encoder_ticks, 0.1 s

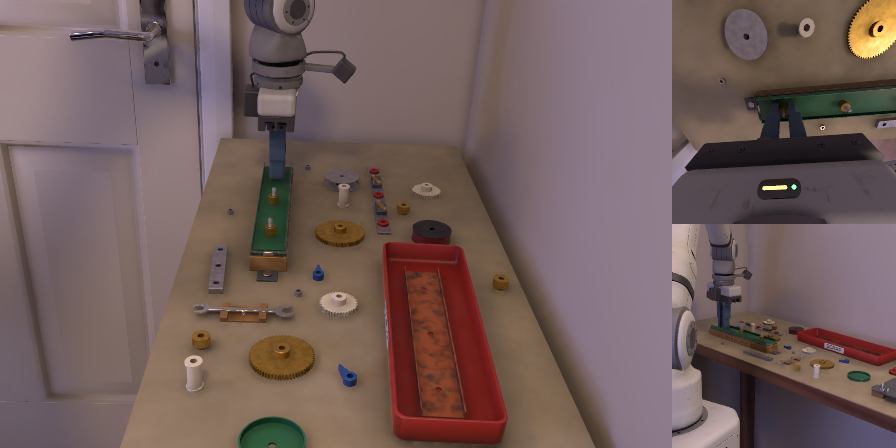R joints -24 31 100 1 49 38, 556 225 41, 0 1 -100, -25 -97 -1, 12. Torso joints 435. Base. Camera 367 -687 444, 26 85 -47, 96 -27 5
1772,2402,3183,2054,2606,2484,12,435,0,0,2048

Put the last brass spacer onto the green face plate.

1772,2402,3183,2054,2606,2484,26,435,0,0,2048
